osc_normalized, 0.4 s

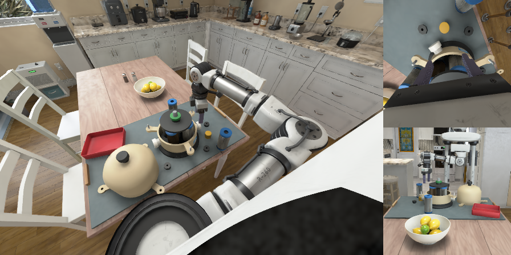R 644 -283 202, 0 -1 -100, -96 29 -1, 70. Base. Head -27 49. Camera 239 -35 653, 58 -30 -75, -45 -89 0

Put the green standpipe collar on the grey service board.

[0.156, 0.424, 0.335, 0.006, -0.008, -0.072, -0.27, 0.000, 0.000, 0.000, 0.000, 0.000]
